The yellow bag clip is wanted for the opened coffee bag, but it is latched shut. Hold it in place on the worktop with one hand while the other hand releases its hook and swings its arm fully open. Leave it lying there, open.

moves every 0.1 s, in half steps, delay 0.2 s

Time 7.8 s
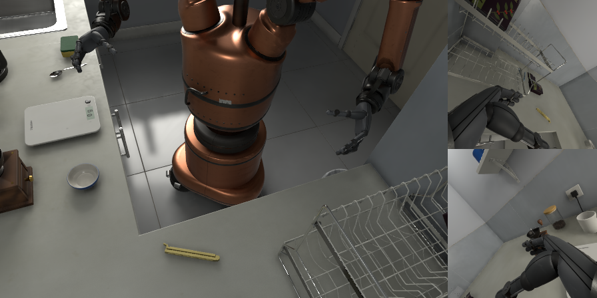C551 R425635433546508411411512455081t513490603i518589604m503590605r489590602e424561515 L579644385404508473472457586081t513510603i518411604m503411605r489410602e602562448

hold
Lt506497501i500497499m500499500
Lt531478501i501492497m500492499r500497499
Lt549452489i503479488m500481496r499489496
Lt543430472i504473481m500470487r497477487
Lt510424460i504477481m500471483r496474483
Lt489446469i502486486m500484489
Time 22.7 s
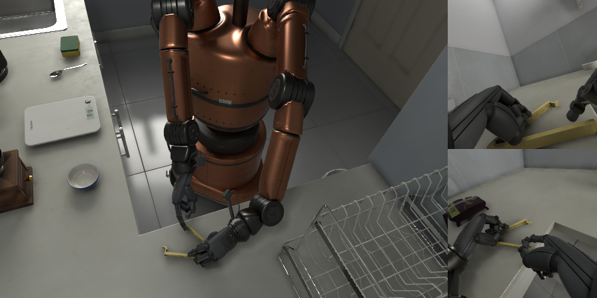C551 R496692353566564461428538442000t528565579i524592602m505534554r491531549e477602444 L493697326424564487533554577000t518463567i515461604m505463563r492466556e553636408

R499434524 L505432511i500501500
R498436538 L511420526i500499500
R498444548 L517420541
R498452555 L522430554
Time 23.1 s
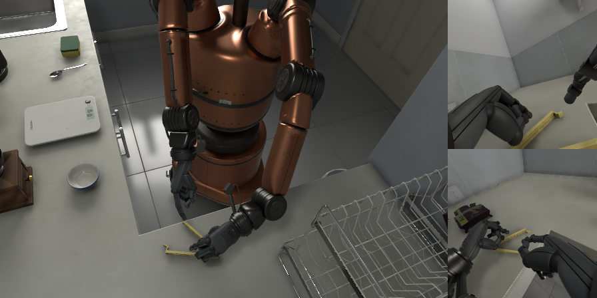C551 R496679356566564460428538442000t528565579i524592602m505534554r491531549e476588448 L494687328425564487533554577000t517463567i515464603m505463563r492466556e558619406

R497462555 L524444559i500499501e534410514
R495474545 L521462552i500499500
R498482531 L513478538
R500492515 L508490520i499497501
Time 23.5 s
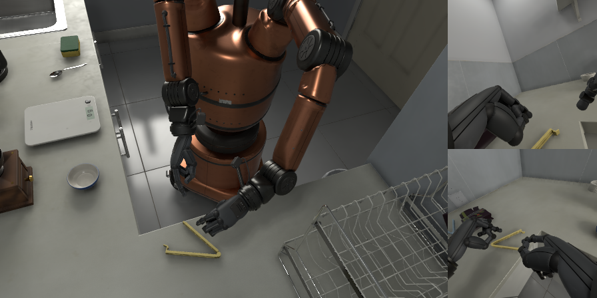C551 R495670367566564460428538442000t528565579i524592602m505534554r491531549e472576455 L498673339425565487533554577000t517463567i515463604m505463563r492466556e566600409

Li500499501
hold
Li500499500
hold
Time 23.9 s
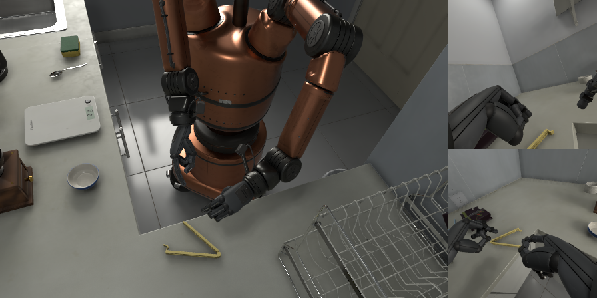C551 R494668370566564460428538442000t528565579i524592602m505534554r491531549e471574456 L500671343425565487533554577000t518463567i515461604m505463563r492466556e567597410

hold
Li500499501
Li500499500
R501498502
Li499499500
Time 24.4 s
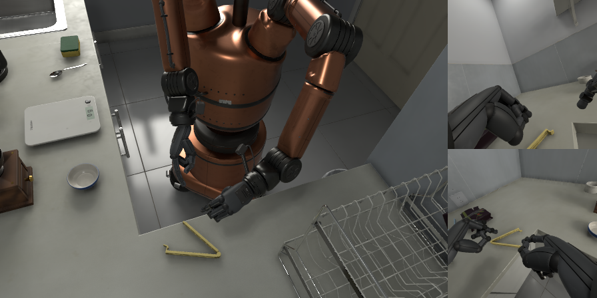C551 R494668370566564460428538442000t528565579i524592602m505534554r491531549e471574456 L500671343425565488534554577000t518463567i515461604m505463563r492466556e567597410

Li500501500
hold
Li500501500
Li500499500
hold
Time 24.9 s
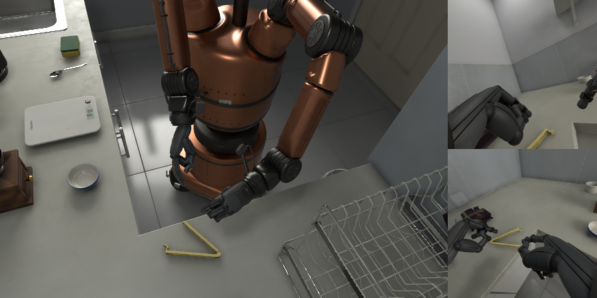C551 R495668370566564460428538442000t528565579i524592602m505534554r491531549e471574456 L500671343425565488534554577000t518463567i515461604m505463563r492466556e567598410

hold
hold
hold
hold
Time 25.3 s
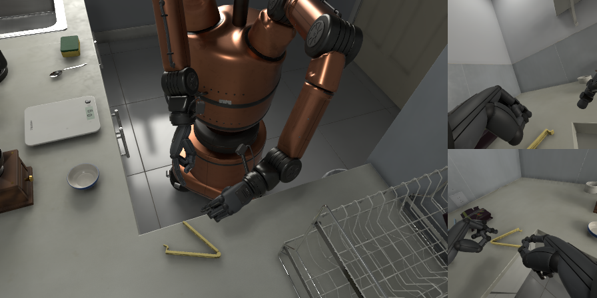C551 R495668370566564460428538442000t528565579i524592602m505534554r491531549e471574456 L500671343425565488534554577000t518463567i515462604m505463563r492466556e567598410

done
